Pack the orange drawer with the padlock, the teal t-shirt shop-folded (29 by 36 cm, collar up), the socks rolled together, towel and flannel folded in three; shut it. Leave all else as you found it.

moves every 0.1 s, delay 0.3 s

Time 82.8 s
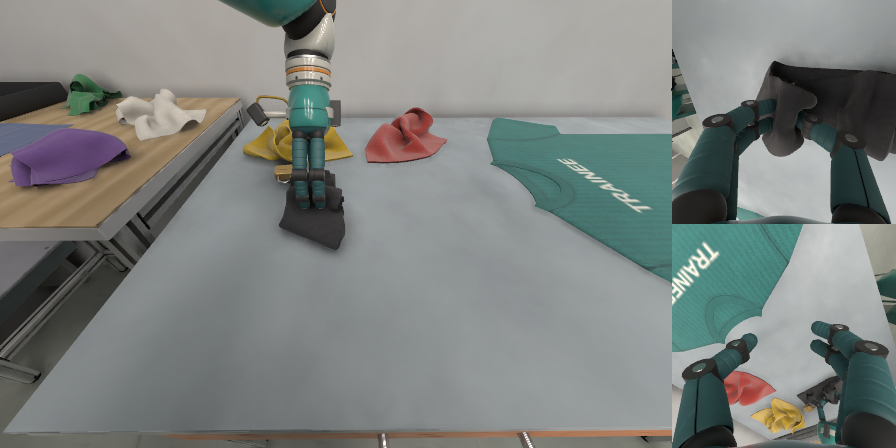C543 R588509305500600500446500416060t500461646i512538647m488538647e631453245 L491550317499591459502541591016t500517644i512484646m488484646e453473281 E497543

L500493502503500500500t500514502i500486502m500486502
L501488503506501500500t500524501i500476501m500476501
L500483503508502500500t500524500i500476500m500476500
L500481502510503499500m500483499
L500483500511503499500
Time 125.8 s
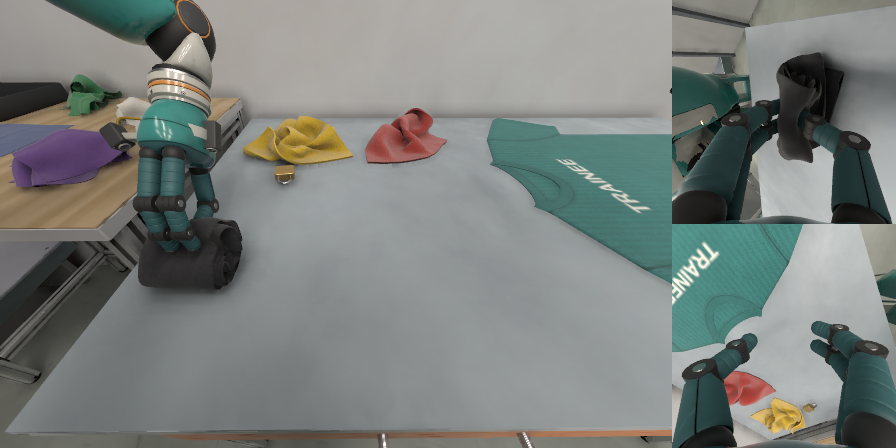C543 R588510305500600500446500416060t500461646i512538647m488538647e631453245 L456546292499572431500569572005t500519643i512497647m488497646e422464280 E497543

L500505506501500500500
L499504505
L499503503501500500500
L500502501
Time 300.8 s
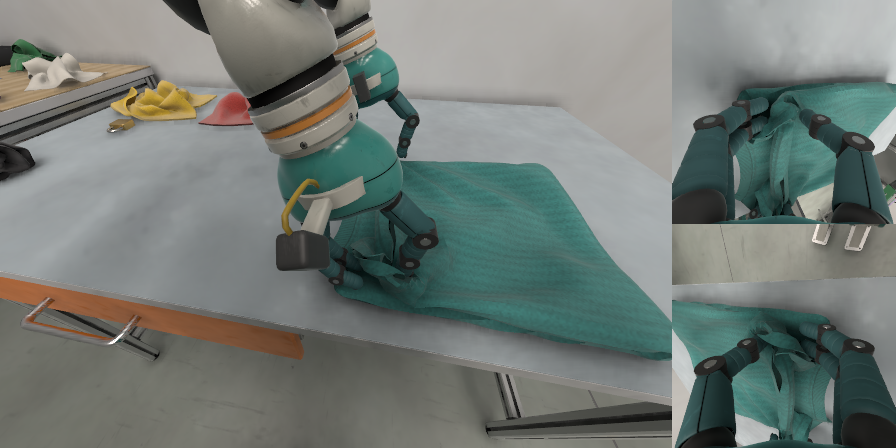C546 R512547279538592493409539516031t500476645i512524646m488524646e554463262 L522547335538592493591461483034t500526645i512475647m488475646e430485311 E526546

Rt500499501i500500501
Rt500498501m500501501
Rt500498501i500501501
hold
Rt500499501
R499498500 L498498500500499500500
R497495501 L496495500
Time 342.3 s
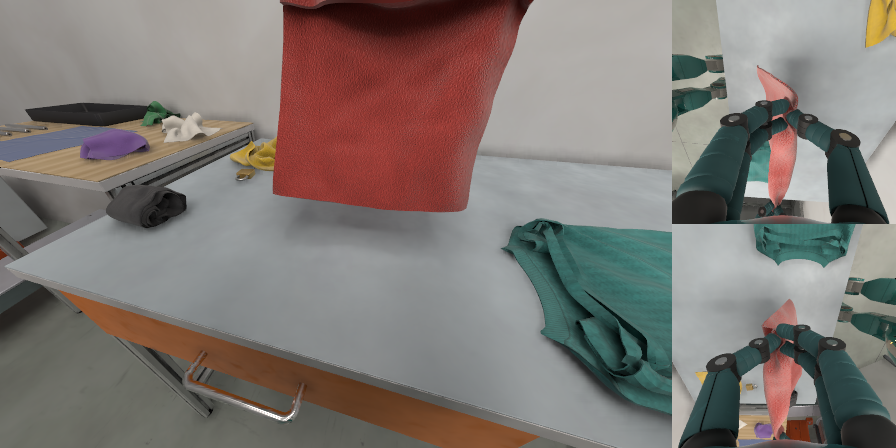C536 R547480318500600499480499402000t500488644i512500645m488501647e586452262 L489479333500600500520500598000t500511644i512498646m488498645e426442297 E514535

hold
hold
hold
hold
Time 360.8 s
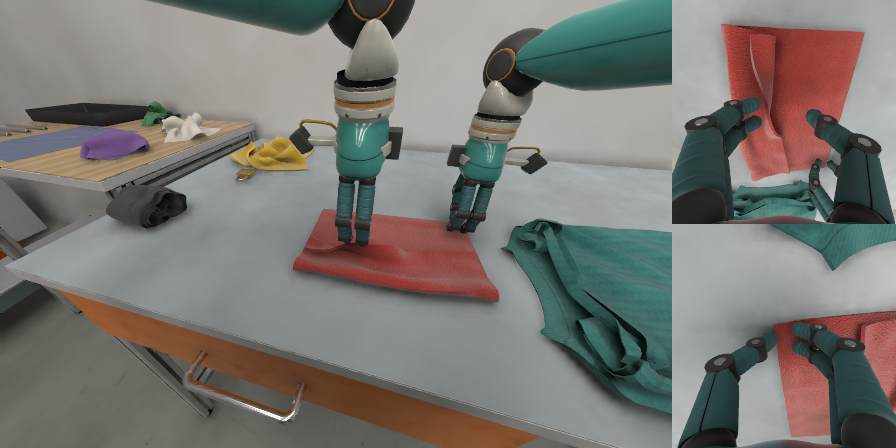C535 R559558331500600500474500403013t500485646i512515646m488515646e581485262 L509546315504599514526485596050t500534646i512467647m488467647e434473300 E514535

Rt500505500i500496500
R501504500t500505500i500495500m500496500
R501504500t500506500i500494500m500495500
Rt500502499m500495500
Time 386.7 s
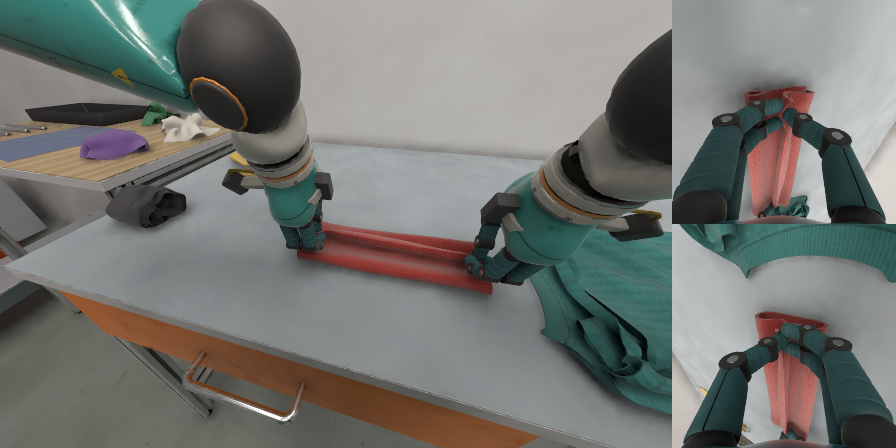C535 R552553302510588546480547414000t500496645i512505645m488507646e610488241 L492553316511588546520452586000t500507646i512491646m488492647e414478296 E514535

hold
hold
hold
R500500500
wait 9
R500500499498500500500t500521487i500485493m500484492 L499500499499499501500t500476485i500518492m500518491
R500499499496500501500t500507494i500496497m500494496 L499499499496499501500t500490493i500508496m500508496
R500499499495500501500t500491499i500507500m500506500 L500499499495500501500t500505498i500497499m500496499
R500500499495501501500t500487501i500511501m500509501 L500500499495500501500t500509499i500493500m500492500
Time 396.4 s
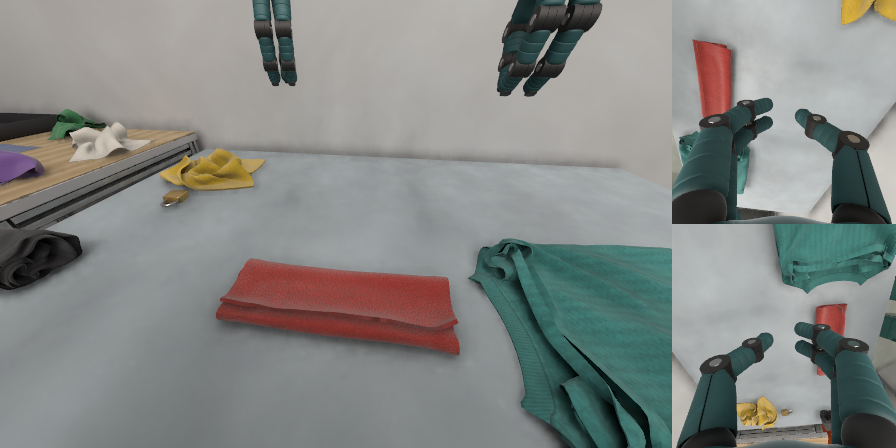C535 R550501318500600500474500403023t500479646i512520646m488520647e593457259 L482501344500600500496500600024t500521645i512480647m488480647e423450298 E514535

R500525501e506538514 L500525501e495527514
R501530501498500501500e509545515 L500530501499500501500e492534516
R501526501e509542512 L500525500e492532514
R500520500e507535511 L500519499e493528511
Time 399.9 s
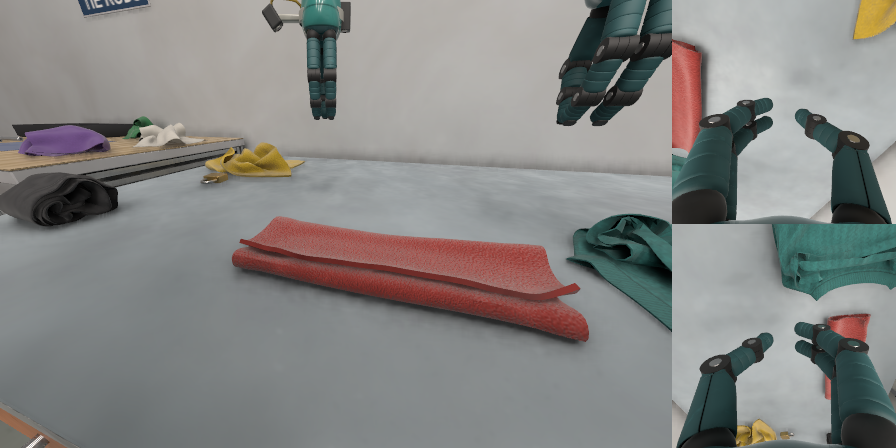C526 R565498311500600500460501408023t500479646i512520646m488520647e607470258 L492497357500600500493500600024t500521645i512480647m488480647e427454323 E523526

L475500525500486500500
L475500525500485500500
L475500525500485500500
L475500525500486500500
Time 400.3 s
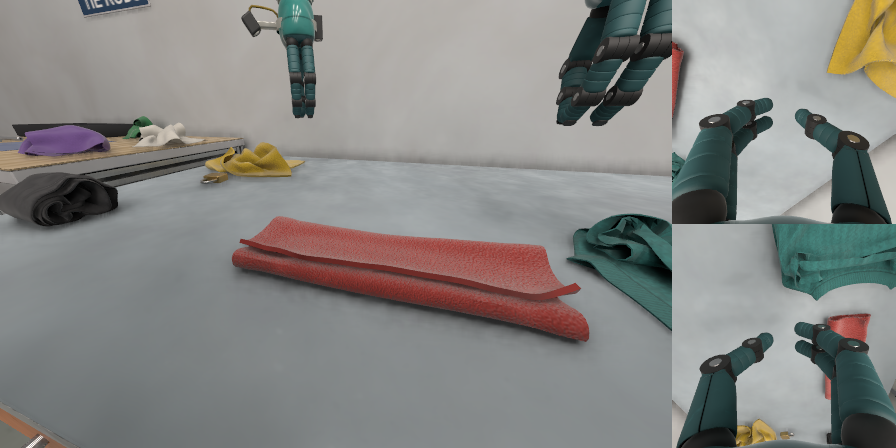C526 R565498311500600500460501408023t500479646i512520646m488520647e607470258 L483497366500600500474500597024t500521645i512480647m488480647e424454322 E523526

L476500524500487500500
L478500523500487500500
L482500518501489501500
L487500513501493501500
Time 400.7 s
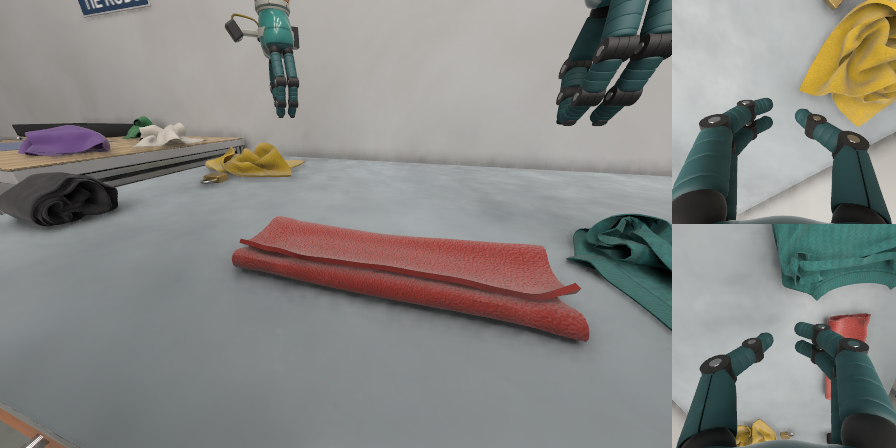C526 R565498311500600500460501408023t500479646i512520646m488520647e607470258 L472497377501600499453501589024t500521645i512480647m488480647e423454322 E523526

L493499508500496500500
hold
L500500500
hold
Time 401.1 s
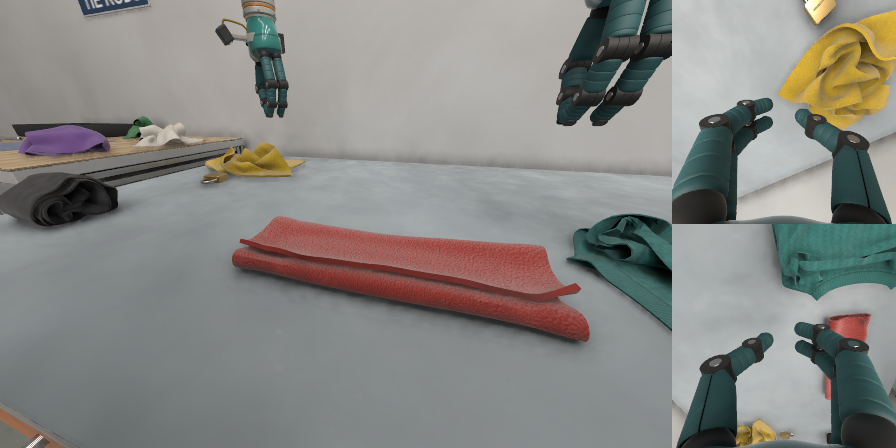C526 R565498311500600500460500408023t500479646i512520646m488520647e607470258 L466497384500600500443501582024t500521645i512480647m488480647e425453322 E523526

hold
hold
R502500501t500498500i500502500m500502500e501496499 L503499494500502500500t500502500i500498500m500498500
R504500501e503493498 L506498487500505500500
R505499502t500498500i500502500e504492497 L510496480501509500500
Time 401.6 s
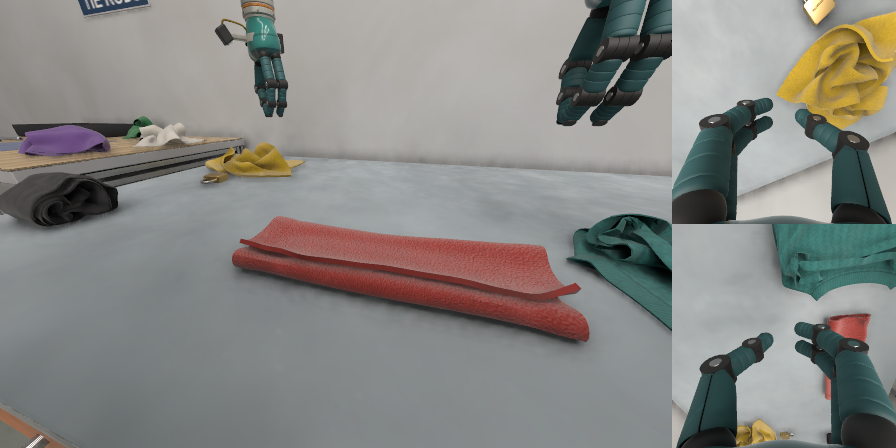C526 R565498311500600500460500408023t500479646i512520646m488520647e607470258 L466497384500600500443500582024t500521645i512480647m488480647e425453322 E523526

R507500503e504492497 L514495474500511500500
R509499503e505491496 L515492469500513500500
R509500503e505492496 L517493466500514500500
R509500503e504492497 L517493466500514500500
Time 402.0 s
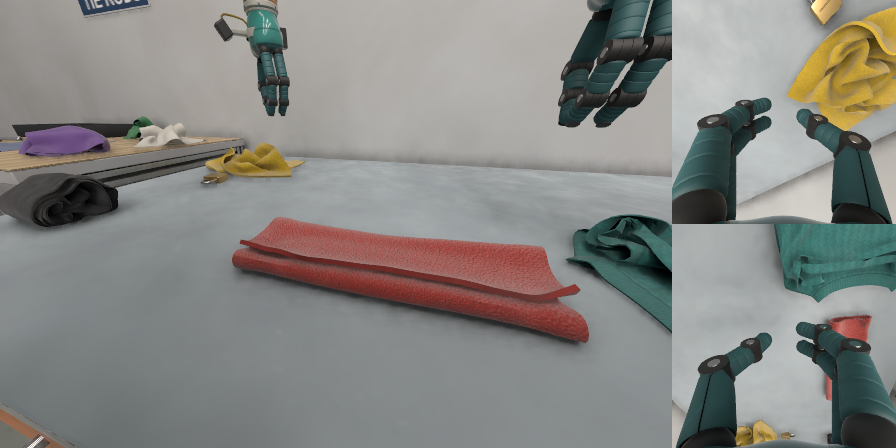C526 R568498312500600500460500408027t500477646i512522646m488522647e608467256 L471495374500600500455500589028t500523645i512478647m488478647e420453320 E523526

R510499504500499500500e504493496 L517493467499514500500
R509499504e503493497 L517493467499514500500
R509499503e503492497 L518493466500514500500
R509500503e503492497 L517494466500514501500
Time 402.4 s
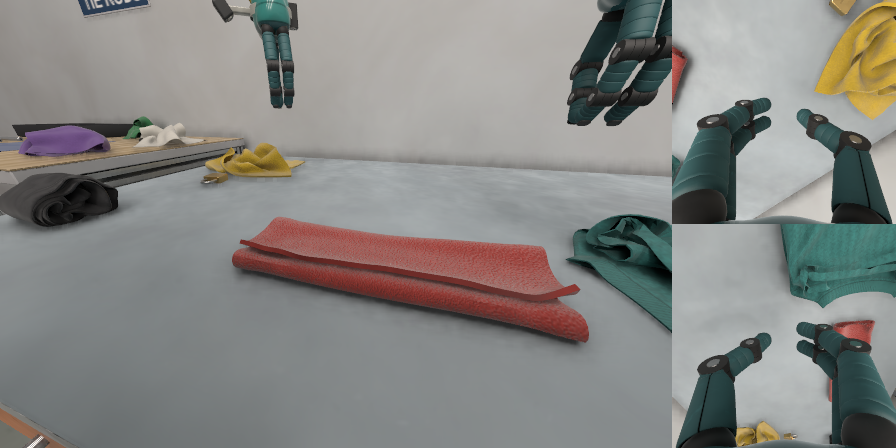C526 R572498313500600500461500408028t500477646i512522646m488522647e610464255 L477492361500600501473499596028t500523645i512478647m488478647e417452319 E523526

R509499504e503492497 L517493467499514500500
R509500503e503493497 L517493467499514500500e505494501
R510500503e503493497 L518493467500514500500e505487500
R510499504e501493499 L518493466500514500500e507488501
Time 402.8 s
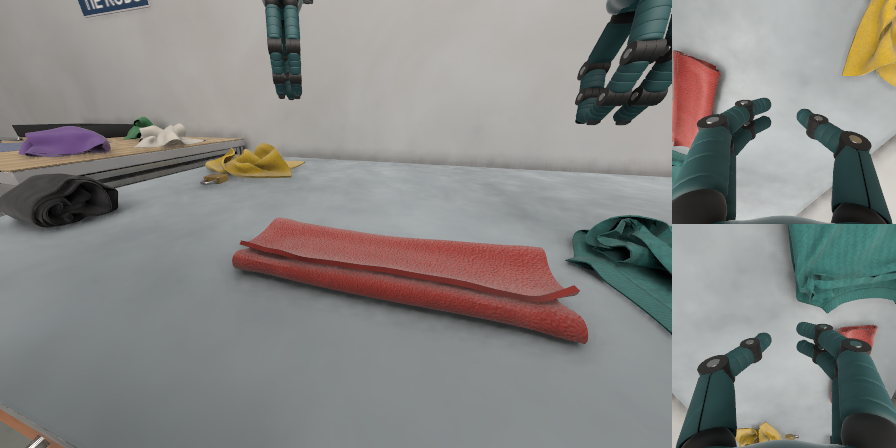C526 R576497315500600500461500408028t500477646i512522646m488522647e611460253 L485489346500600501494499600028t500523645i512478647m488478647e417451319 E523526

R509499503e502493497 L517493466499514500500
R509499504500499500500e502493497 L517494467499514500500
R509500504e501494498 L517494467499514500500
R509500503e501494498 L517493467500514500500e514488501
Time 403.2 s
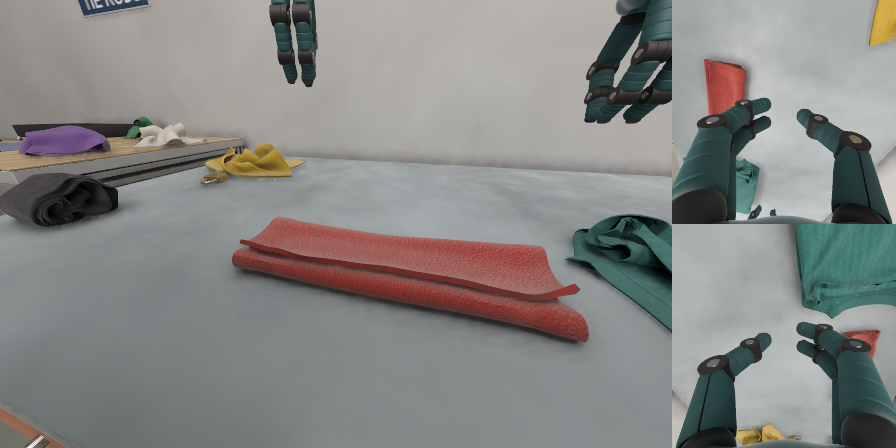C526 R580497316500600500461500408028t500477646i512522646m488522647e612457252 L493486331500600501516499599028t500523645i512478647m488478647e420446319 E523526

R509499503e501493498 L517493467500514500500e516485500
R509500503 L516494468499513500500e519491502
R508499503 L515494472499512500500e518493502
R506500503 L512495479500509500500e515496502
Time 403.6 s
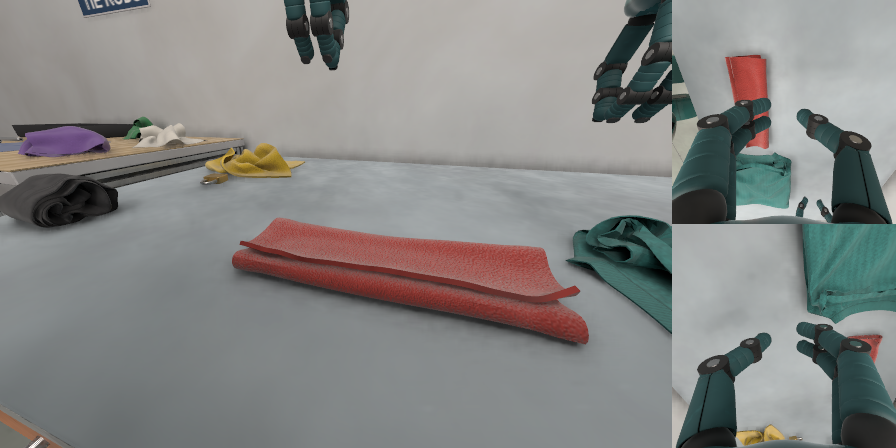C526 R584497317500600500462500408028t500477646i512522646m488522647e613455251 L500483316500600501537499593028t500523645i512478647m488478647e427442320 E523526

R504501502 L508498485500507500500e511497501
R502499501 L504498492e506500501
Le500499500
hold
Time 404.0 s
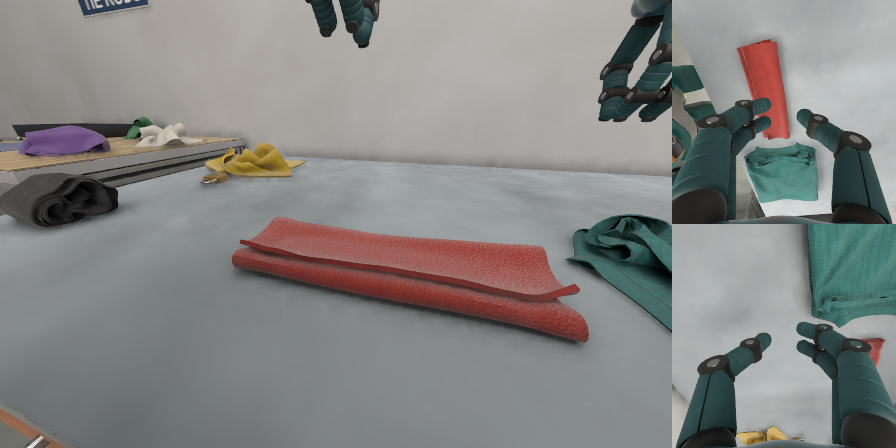C526 R587497319500600500462500408028t500477646i512522646m488522647e613454251 L505481306500600501550499587028t500523645i512478647m488478647e434440321 E523526

hold
hold
B499503501
B498508503
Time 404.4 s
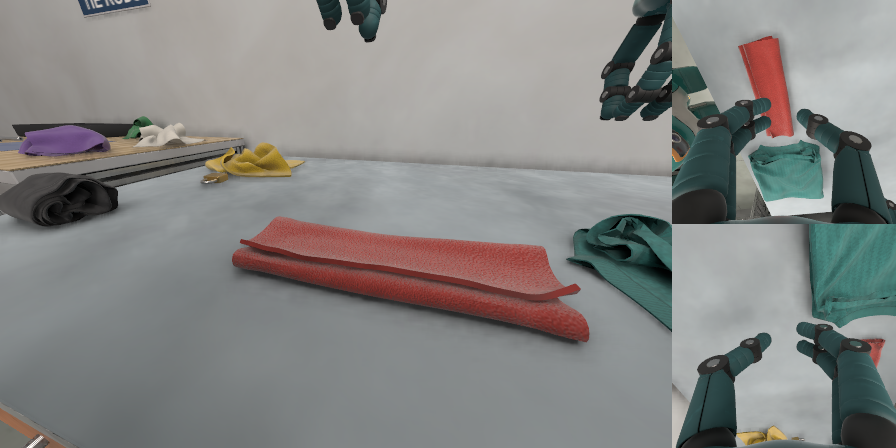C526 R587497319500600500462500408028t500477646i512522646m488522647e613454251 L506480305500600500551500586028t500523645i512478647m488478647e434439321 E523526

B496513504
B495518506
B494523507
B493527509
B491530510
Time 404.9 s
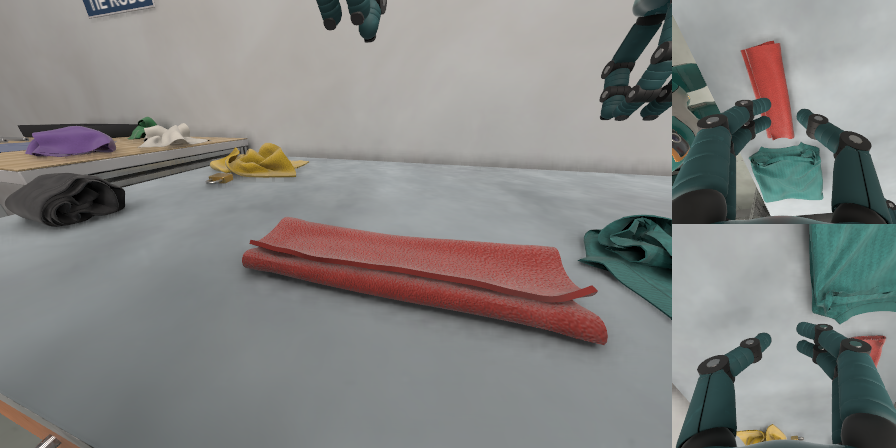C526 R587497319500600500462500408028t500477646i512522646m488522647e611454252 L506480305500600500550500586028t500523645i512478647m488478647e432439321 E523526

B491533511
B490535511
B490536512
B490536512
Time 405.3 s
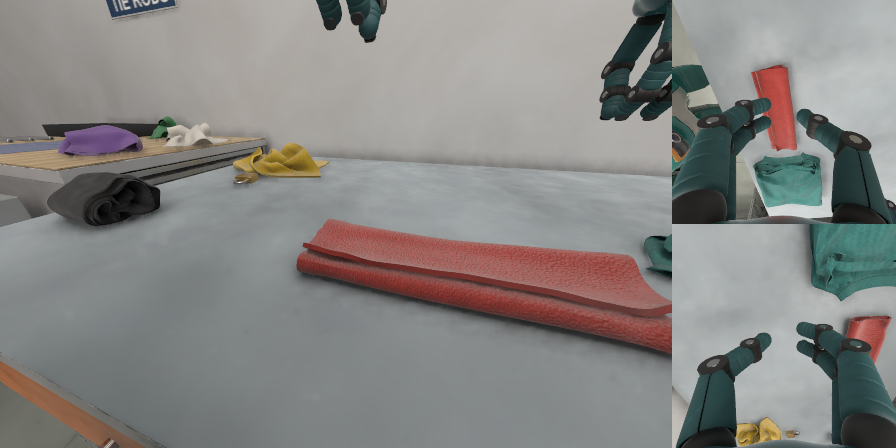C526 R587497319500600500462500408028t500477646i512522646m488522647e611454252 L506480305500600500551500586028t500523645i512478647m488478647e432439321 E523526

B490535511
B491533511
B492531510
B492528509
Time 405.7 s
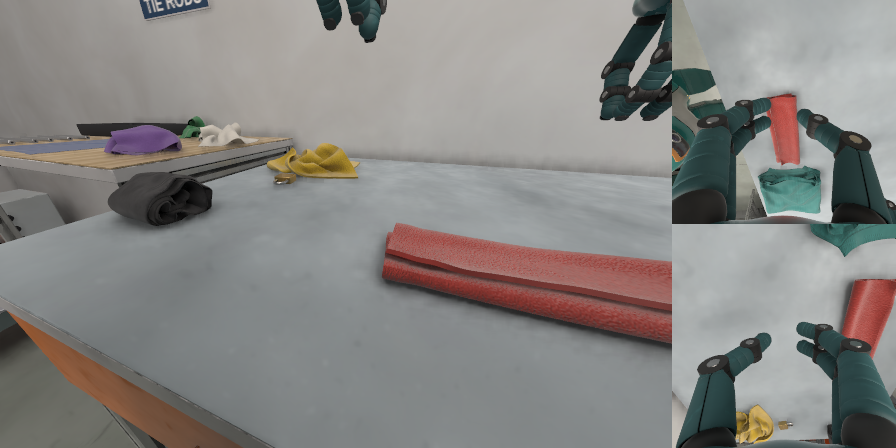C526 R587497319500600500462500408028t500477646i512522646m488522647e613454251 L506480305500600500551500586028t500523645i512478647m488478647e434439321 E523526

B493524508
B495519507
B496515505
B497510503
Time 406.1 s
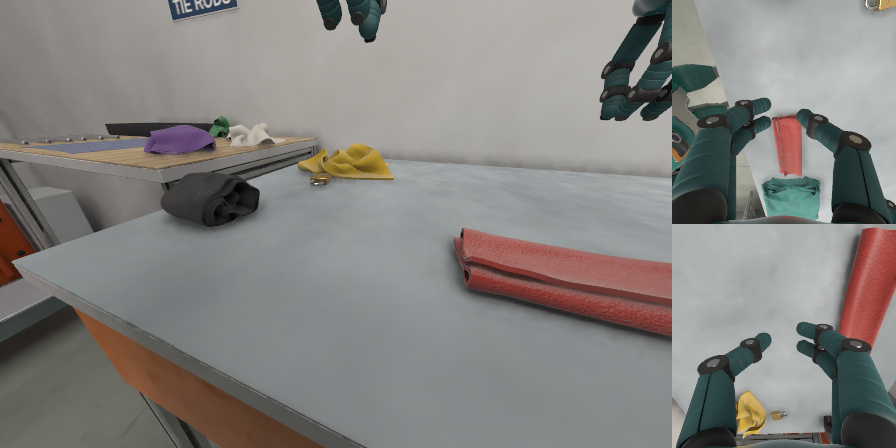C526 R587497319500600500462500408028t500477646i512522646m488522647e612454252 L506480305500600500551500586028t500523645i512478647m488478647e433439321 E523526

hold
B501504501
B503511504
B504519507
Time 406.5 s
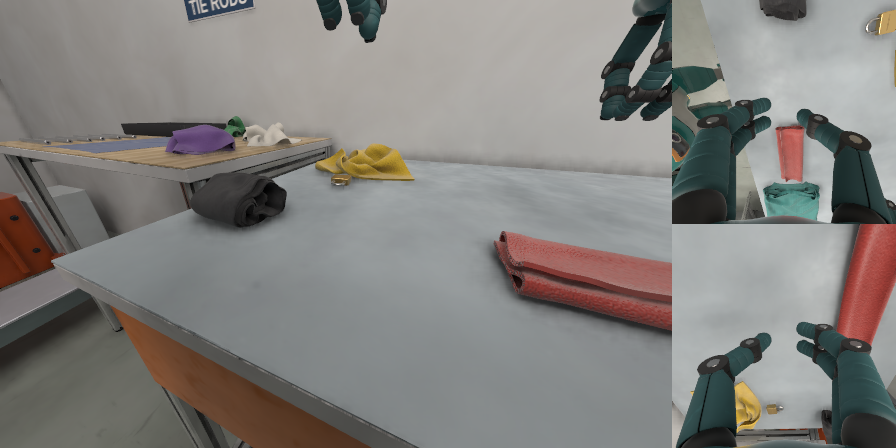C526 R587496319500600500462500408028t500477646i512522646m488522647e613454251 L506480305500600500551500586028t500523645i512478647m488478647e434439321 E523526

B505526509
B506529510
B506528510
B505523508
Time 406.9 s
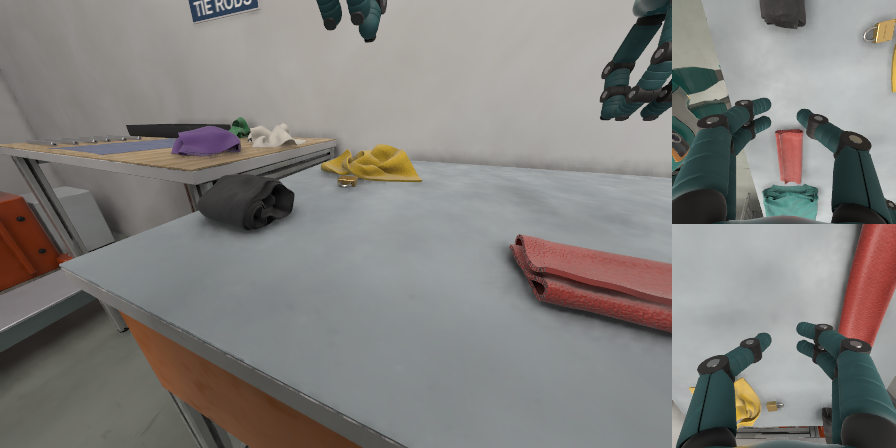C526 R587497319500600500462500408028t500477646i512522646m488522647e613454251 L506480305500600500550500586028t500523645i512478647m488478647e434439321 E523526

B503517506
B501508503
hold
B500500500
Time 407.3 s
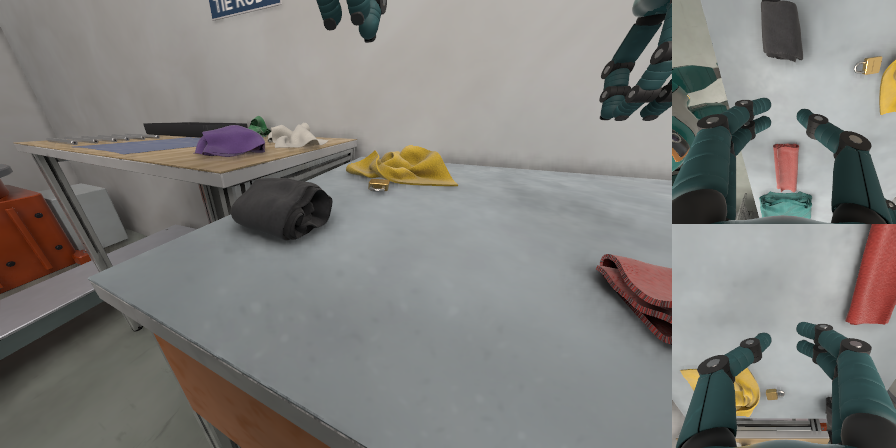C526 R587497319500600500462500408028t500477646i512522646m488522647e612454252 L506481305500600500551500586028t500523645i512478647m488478647e433439321 E523526

B501501500
B501503501
B501504502
B501505502
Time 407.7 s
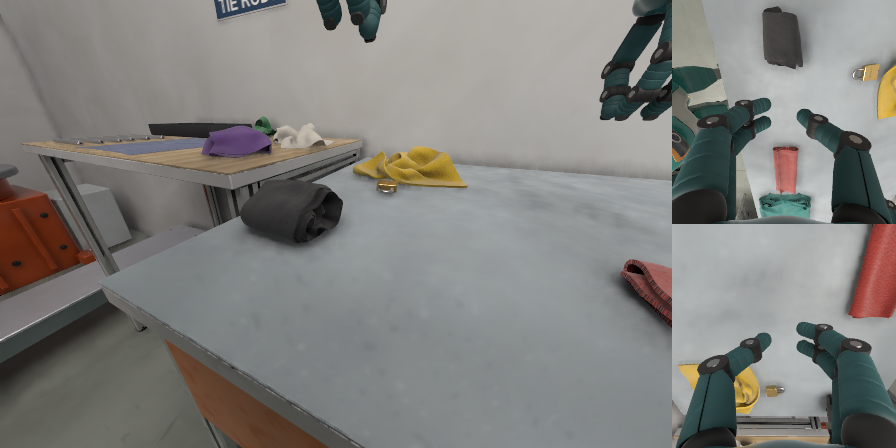C526 R587497319500600500462500408028t500477646i512522646m488522647e613454252 L506480305500600500551500586028t500523645i512478647m488478647e434439321 E523526

B501506502
B501507502
B502507502
B502507502
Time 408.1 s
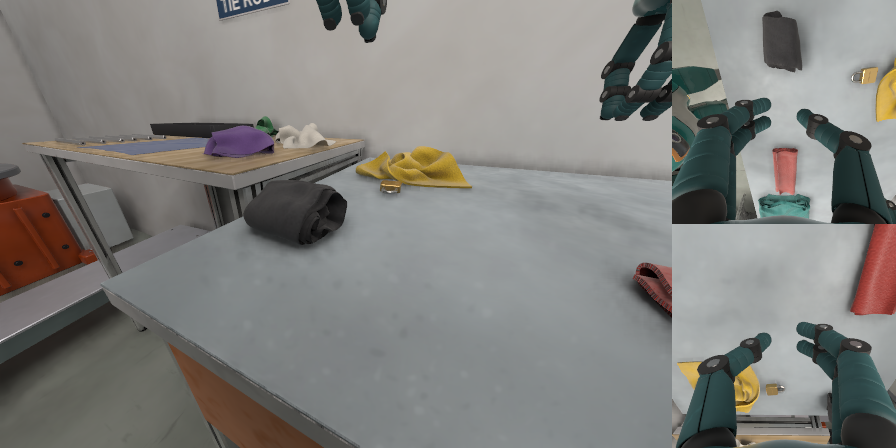C526 R587497319500600500462500408028t500477646i512522646m488522647e612454252 L506480305500600500551500586028t500523645i512478647m488478647e434439321 E523526

B502508503
B502509503
B502509503
B502509503
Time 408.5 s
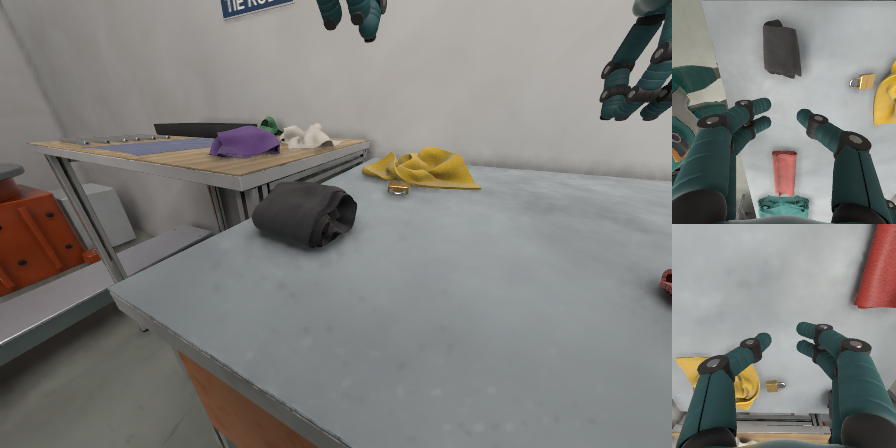C526 R587497319500600500462500408028t500477646i512522646m488522647e612454252 L506480305500600500551500586028t500523645i512478647m488478647e434439321 E523526

B502510504
B502510504
B502510504
B502511504
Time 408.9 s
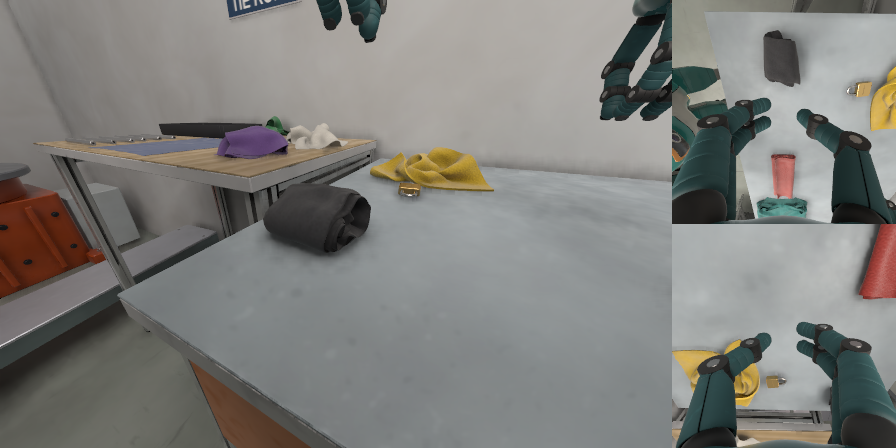C526 R587497319500600500462500408028t500477646i512522646m488522647e613454251 L506480305500600500551500586028t500523645i512478647m488478647e434439321 E523526

B502511503
B502510503
B502510504
B502510504
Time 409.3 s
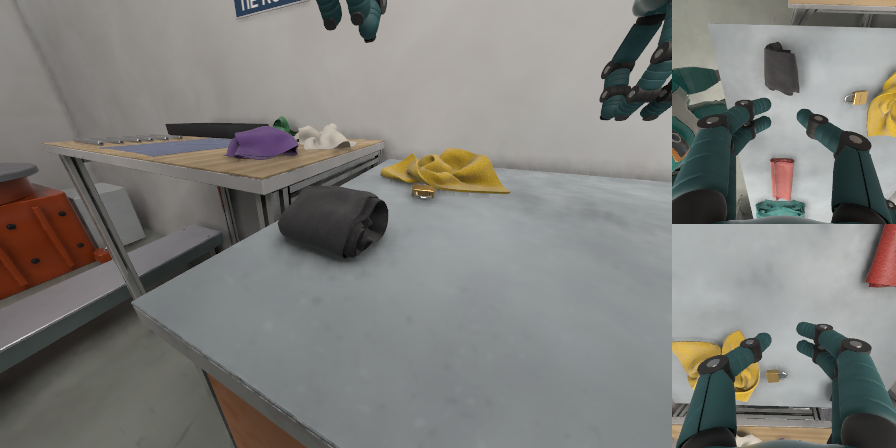C526 R587497319500600500462500408028t500477646i512522646m488522647e612454252 L506480305500600500551500586028t500523645i512478647m488478647e434439321 E523526

B502510503
B502509503
B502509503
B502508503
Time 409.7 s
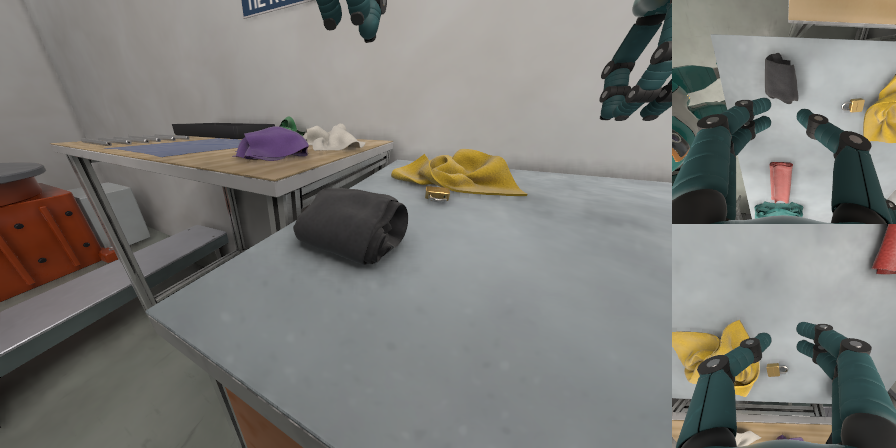C526 R587497319500600500462500408028t500477646i512522646m488522647e613454251 L506480305500600500551500586028t500523645i512478647m488478647e434439321 E523526

B502508503
B502507503
B501506502
B501505502
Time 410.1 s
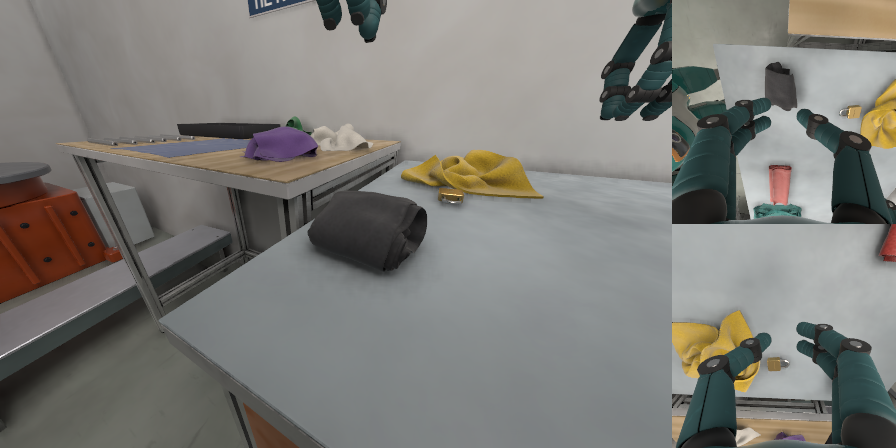C526 R587497319500600500462500408028t500477646i512522646m488522647e613454251 L506480305500600500551500586028t500523645i512478647m488478647e434439321 E523526

B501505502
B501504501
B501503501
B500502501
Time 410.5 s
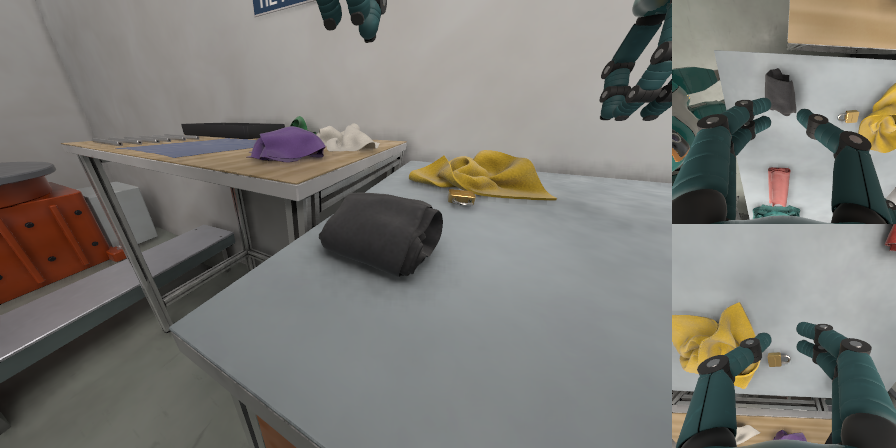C526 R587497319500600500462500408028t500477646i512522646m488522647e613454252 L506480305500600500551500586028t500523645i512478647m488478647e434439321 E523526

B500502500
hold
hold
hold
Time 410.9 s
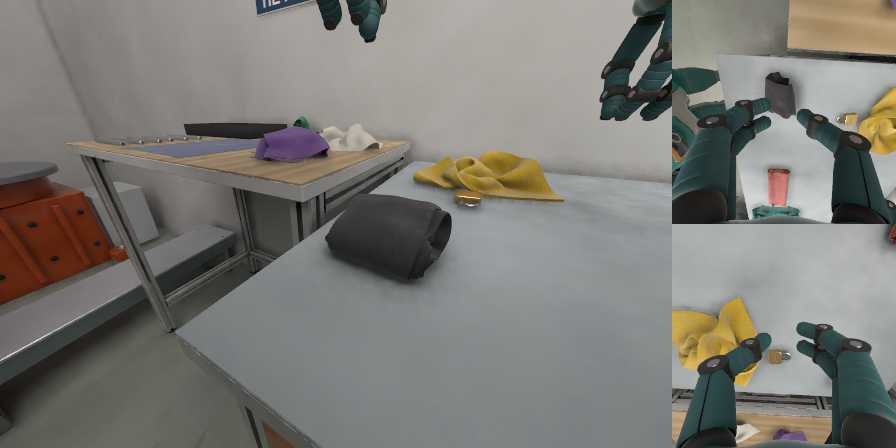C526 R587497319500600500462500408028t500477646i512522646m488522647e613454251 L506480305500600500551500586028t500523645i512478647m488478647e434439321 E523526

hold
hold
hold
hold
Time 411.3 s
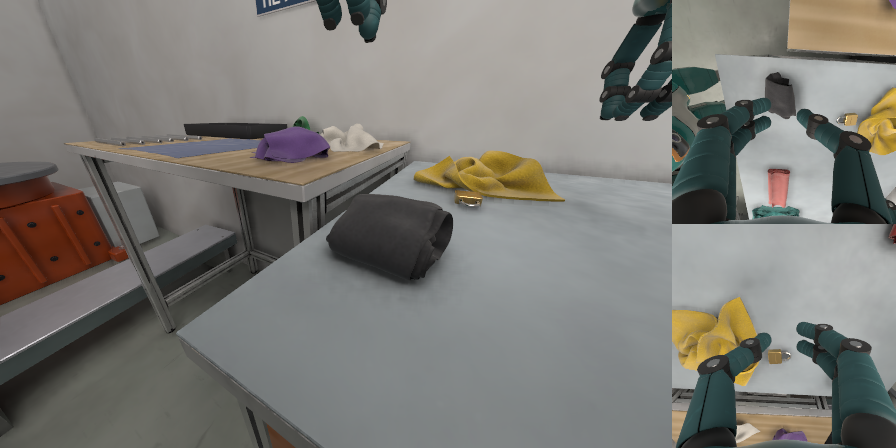C526 R587497319500600500462500408028t500477646i512522646m488522647e613454251 L506480305500600500551500586028t500523645i512478647m488478647e434439321 E523526

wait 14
E490500
E465500
E432500
E403500
E387500
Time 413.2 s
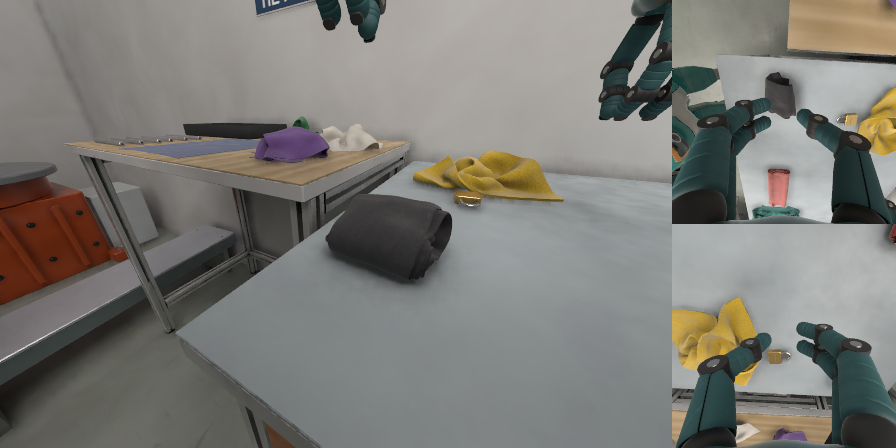C526 R585497321500600500464500407028t500477646i512522646m488522647e612454254 L504480305500600500549500587028t500523645i512478647m488478647e432439319 E522526

E388500
E407500
E440500
hold
